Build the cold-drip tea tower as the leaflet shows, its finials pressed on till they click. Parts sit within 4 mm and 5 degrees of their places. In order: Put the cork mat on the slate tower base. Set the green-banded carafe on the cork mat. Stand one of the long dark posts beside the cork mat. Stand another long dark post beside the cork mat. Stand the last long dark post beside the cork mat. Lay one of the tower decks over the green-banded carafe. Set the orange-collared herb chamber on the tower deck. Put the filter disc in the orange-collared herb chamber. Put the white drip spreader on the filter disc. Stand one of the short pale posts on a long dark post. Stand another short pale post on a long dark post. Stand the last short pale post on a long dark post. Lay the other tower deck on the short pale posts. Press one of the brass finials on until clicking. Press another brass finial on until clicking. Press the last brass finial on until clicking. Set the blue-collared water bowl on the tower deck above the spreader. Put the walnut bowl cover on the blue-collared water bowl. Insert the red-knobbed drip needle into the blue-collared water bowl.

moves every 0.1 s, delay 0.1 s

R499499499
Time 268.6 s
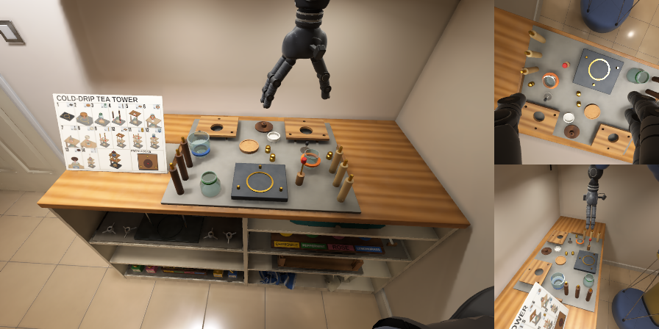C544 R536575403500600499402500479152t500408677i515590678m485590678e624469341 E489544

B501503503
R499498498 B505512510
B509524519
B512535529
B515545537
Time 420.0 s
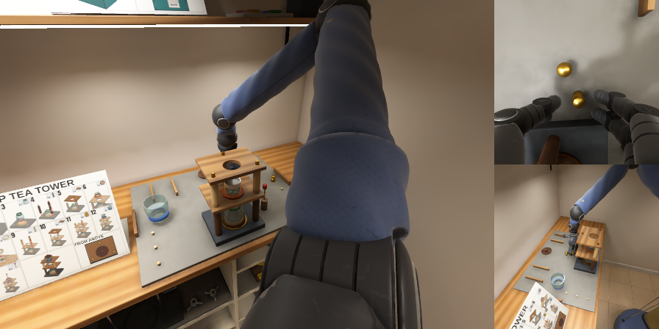C531 R482654445501600500594499534044t500466677i515533678m485533678e556494405 E438532

R500504498t500512500i500488500m500488500
R500501498t500512500i500488500m500488500
Rt500504499i500497499m500497499
Rt500514494i500489496m500489496
Rt500503499i500498499m500497499
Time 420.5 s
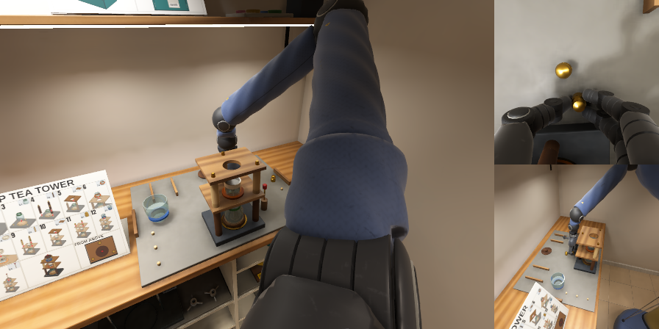C531 R482656445501600500594499534016t500481676i515519678m485520678e555496406 E438532

Rt500510497i500492498m500491498
Rt500517493i500486495m500485495
Rt500523489i500481493m500481493
Ri500483493m500482493
R501497499t500521490m500484493
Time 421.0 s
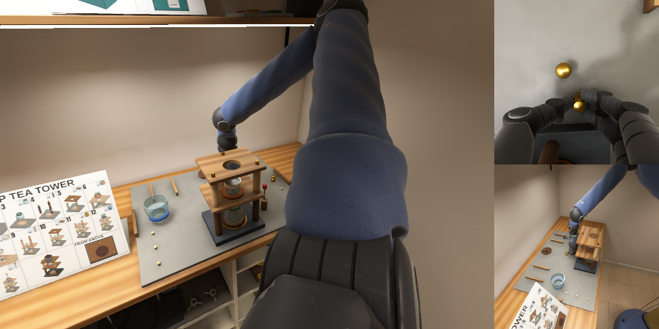C531 R482656445501600500594499534010t500484675i515516677m485516677e555496406 E438532

R501490499i500484494
R500481498t500520491
R500467498m500484494
R501456498500499500500
R500449498500497500500t500521490i500483493m500483493
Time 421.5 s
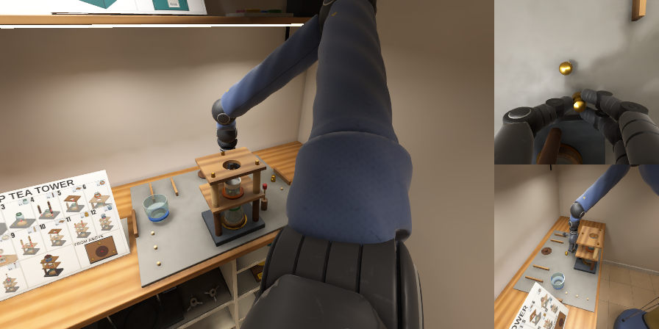C532 R482646445500600500594500534010t500484675i515516677m485516677e557491403 E438532

R500446498500496500500t500522489m500482492
R500445498500494500500
R500445497499491499500
R500445496499490499500
R499445495500489500500
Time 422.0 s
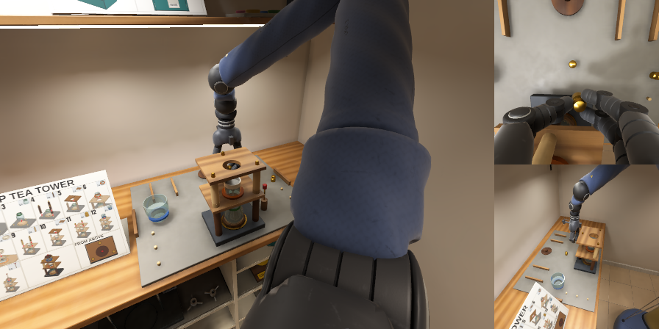C531 R482617444500600500589500545009t500484675i515516677m485516677e560473391 E438532

R500445493500489500500
R500446491500489499500
R499447487499490499500e507485483
R498449483499491500500e519498490
R498456477499493500500e520502493
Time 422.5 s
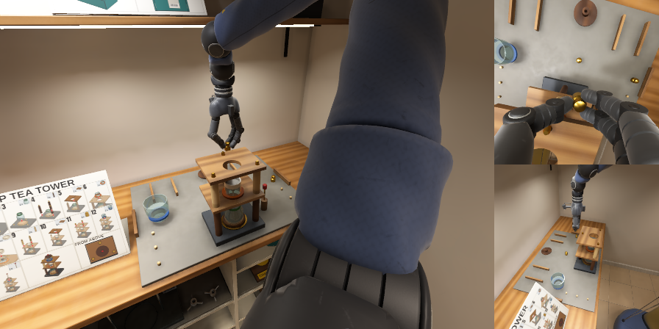C531 R482588440500600500579500562009t500484675i515516677m485516677e563457377 E438532

R497464471499495499500e518504496
R496475468499497499500e517509501
R496486471e512507501
R497500478
R498511485
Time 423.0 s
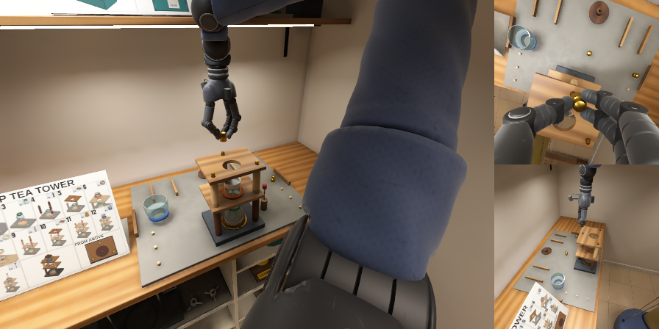C531 R480574426500600500574500567009t500484675i515516677m485516677e574459373 E438532

R500516492
R500513497
R500507498
hold
hold
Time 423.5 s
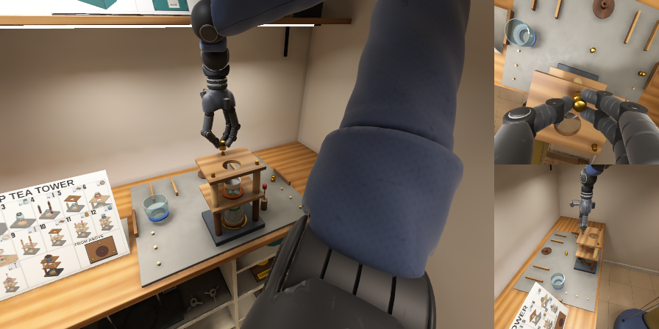C531 R479581423501600499574500567009t500484675i515516677m485516677e575462376 E438532

hold
hold
R500500499501499500500
R500501498501499499500
R500502498501500498500
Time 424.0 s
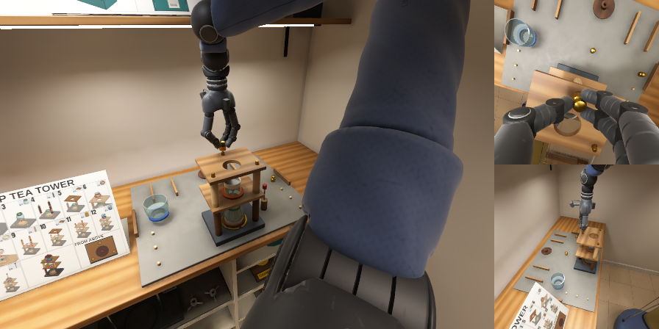C531 R479581423501600500574499568009t500484675i515516677m485516677e575462376 E438532

R499503498t500521490i500482492m500483493
R500504498502500499500
R501504499502500499500
R500503499
R500503498
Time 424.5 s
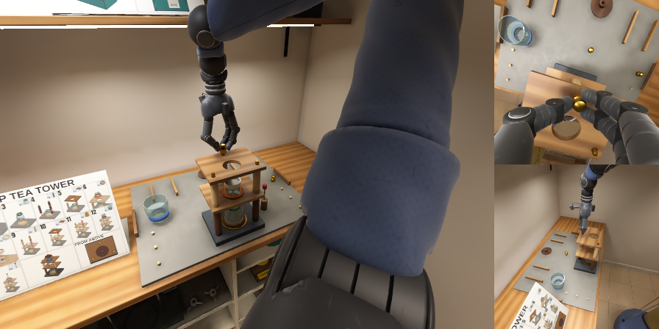C531 R479584423504600502574496567009t500484675i515516677m485516677e572461377 E438532

R500503498
R500502498
R500501498
R501501498
hold
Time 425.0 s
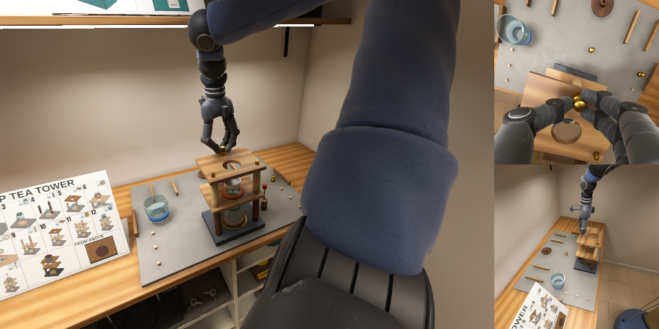C531 R479586423504600502574496567009t500484675i515516677m485516677e572462378 E438532

hold
R500498499
hold
hold
R501499498
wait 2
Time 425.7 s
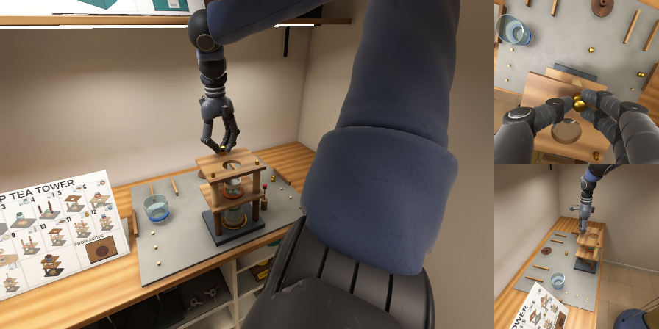C531 R479586423504600502574496567009t500484675i515516677m485516677e572462378 E438532

R500501498
R500504498
R501506499
R501508499
R501510498t500522489i500482492m500482492
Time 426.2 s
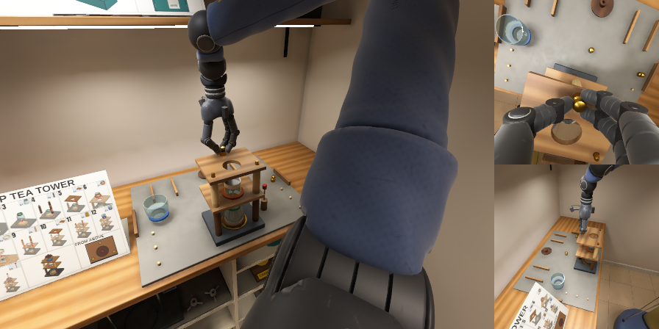C531 R479586423504600502574496567009t500484675i515515677m485516677e572462378 E438532

R501511499t500524489i500482493
R501511499t500524488m500481492
R501510498t500526486i500479491m500478491
R502506498t500527486i500478491
R502502499t500528486m500477491
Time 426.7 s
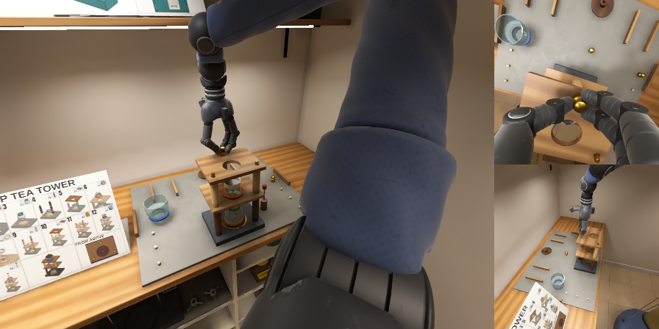C531 R479587424504600503574496567009t500485674i515516676m485516676e571463380 E438532

R501501499t500528485
R501499498
hold
hold
R500499498t500521490i500483493m500483493
R500498498t500507497i500494498m500494498
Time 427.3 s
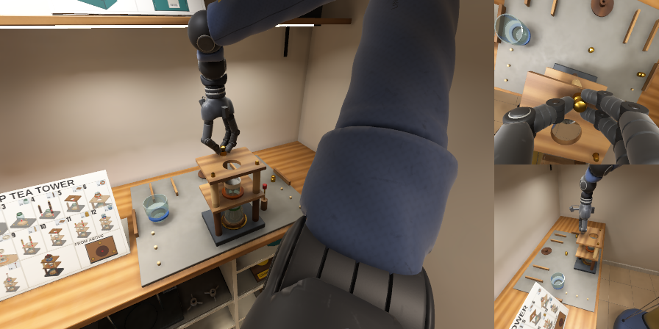C531 R479586423504600502574496567009t500485675i515516677m485517677e572462378 E438532

R501497498t500499500i500501500m500501500
R501495498t500498500i500502500m500502500
R500487498t500498500i500503500m500503500
R500478498t500497500i500504500m500504500
R500473500t500486500i500513500m500513500
R499474504t500483501i500516501m500515501
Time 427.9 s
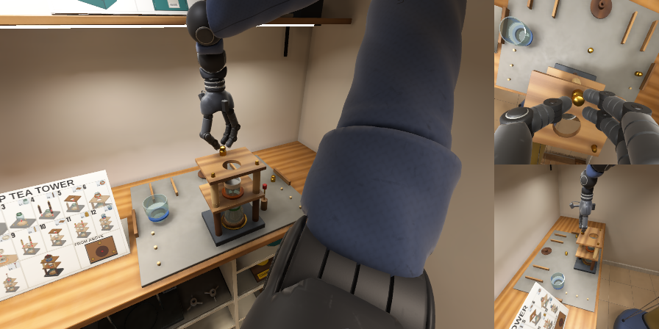C531 R479580423504600502574496567018t500480675i515520677m485521677e572460375 E438532

R498485512t500485501m500513501
R496499521
R494513530
R493525534500500501500
R493534533500500501500i500501500
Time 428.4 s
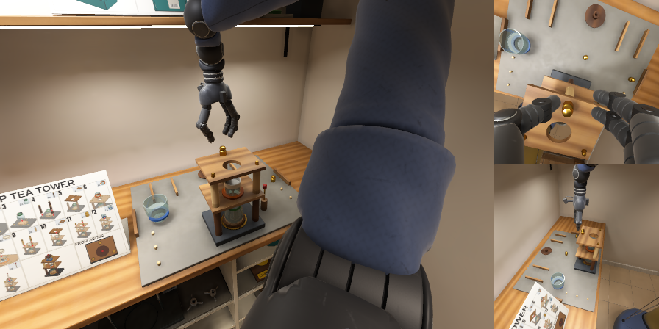C531 R477579435504600501574496567049t500464676i515535678m485535678e566458377 E438532

R494540530500500501500
R495544524
R496547520501500501500
R497549516
R497550513501500502500
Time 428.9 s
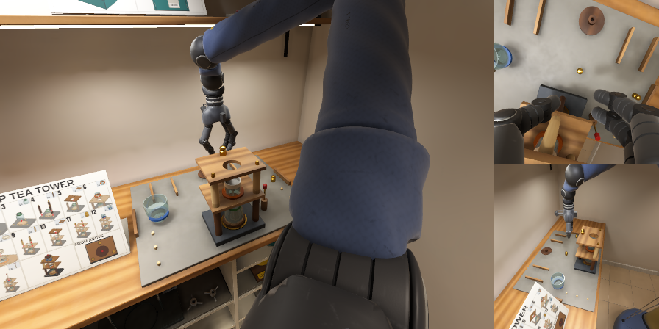C531 R473603449503600500574498567049t500463676i515536678m485535678e557471390 E438532

R498551509
R499552506
R499551504500500501500
R499548502
R500541500e497531517
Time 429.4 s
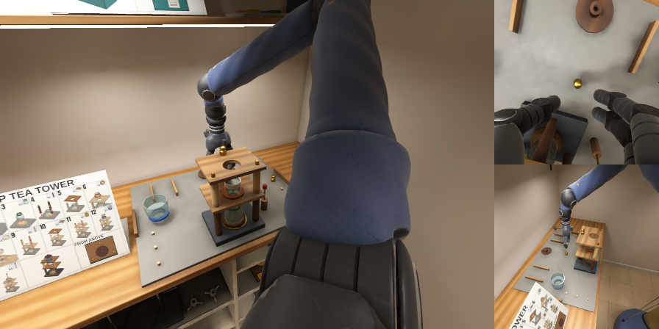C531 R472632454502600499574499568049t500463676i515536678m485535678e552486402 E438532

R500533499
R501523498
R500514499
R500506498
R500501498
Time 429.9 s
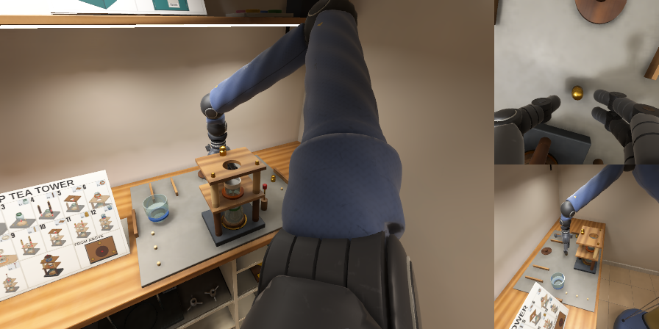C531 R472647454501600499574500568049t500463676i515536678m485535678e550496408 E438532

hold
hold
R500509500500505501500t500503500i500496500m500496500
R499519500500509501500t500511500i500488500m500488500
R500521500500509500500t500511500m500488500
R500515499500508500500t500511500i500488500m500488500
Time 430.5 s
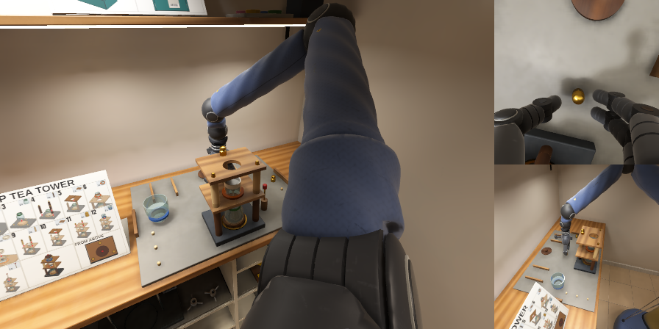C531 R472652455500600499578500562042t500467676i515532678m485532678e550501410 E438532

R500507498t500511500i500488500m500488500
Rt500502499i500498499m500497499
Rt500513495i500490496m500489496
Rt500504500i500496500m500496500
Rt500497502i500498501m500502501
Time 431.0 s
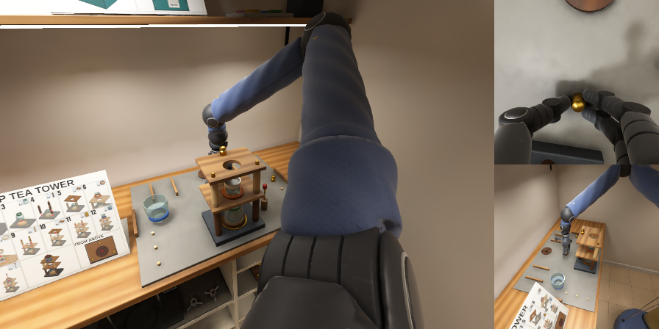C531 R472656455500600499582500557015t500480675i515518677m485518677e550504411 E438532

Rt500504499i500498500m500495499
Rt500518492i500489495m500486494
Rt500528485i500480490m500477489
Rt500525487i500482491m500479490
Rt500525488i500480492m500477490
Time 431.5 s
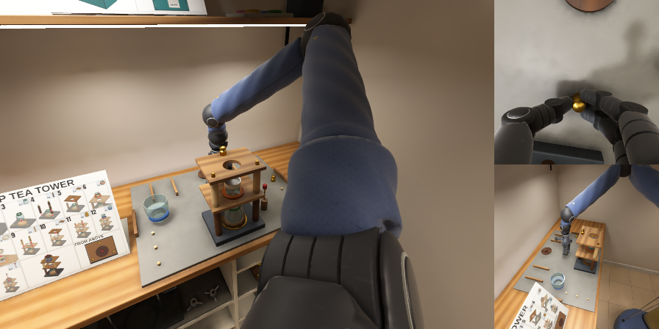C531 R472656455500600499582500557009t500483675i515514676m485516677e550504411 E438532

R501493498t500526487i500480491m500475489
R501485498t500527486i500479491
R500473498
R499460497
R498450496t500526487i500480491
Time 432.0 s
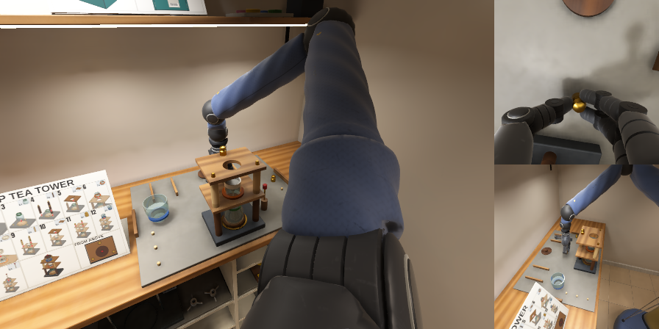C532 R472651454500600499582500557008t500484674i515514676m485516677e551501409 E438532

R497446494
R496444492500499500500
R495444490e503475486
R493445487500498499500e501476486
R492446484500498499500t500525488i500481492m500476490e498475485
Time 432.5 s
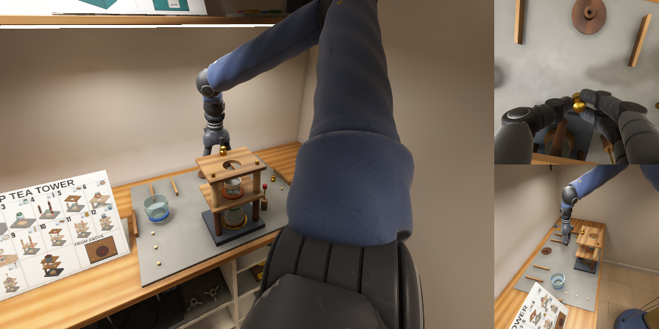C531 R470622452499600500582500557009t500484674i515514676m485516677e556485401 E438532

R491447480499497499500
R490448477499497500500
R491451473500497500500
R491454468500497499500t500524488i500482492m500478489
R492457464499497499500t500523489i500483493m500478490
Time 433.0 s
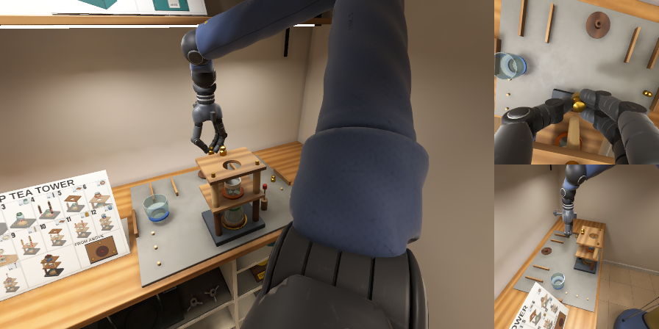C531 R465595441500600501579500561009t500484675i515513676m485516678e558470390 E438532

R494460460499497500500
R498465455499498500500i500484493m500479491
R502470451499498500500t500522490
R506477449499498500500
R511483448499498500500
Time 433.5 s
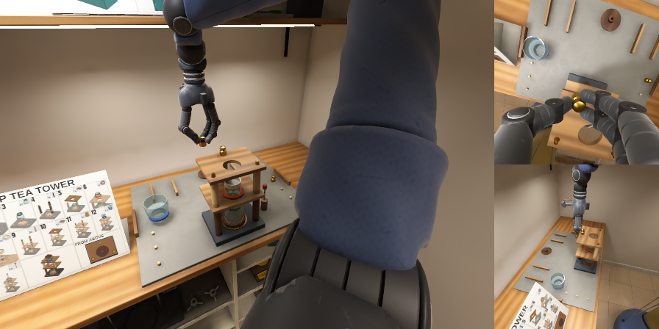C531 R463575419500600501576500565009t500483675i515514677m485516677e564459378 E438532

R517491450
R521500453499499499500
R521510461
R517518472
R511521484t500521490i500485493m500480491
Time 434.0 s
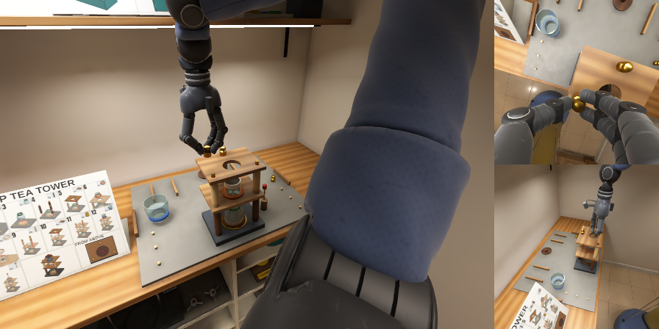C531 R472573395500600501575499567009t500483675i515514677m485516677e578459372 E438532

R505518492
R501511496
hold
hold
R501498498
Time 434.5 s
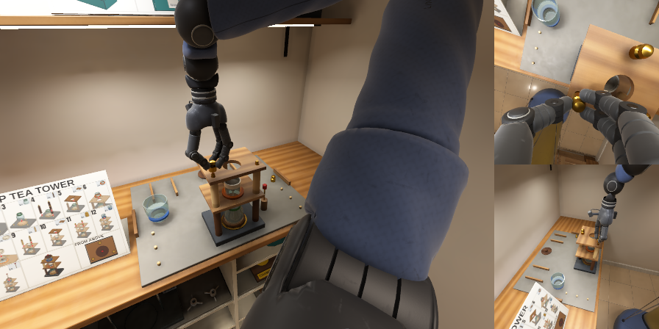C531 R475581390501600500575500567009t500483675i515513676m485516677e580463374 E438532

hold
hold
hold
R500499499
hold
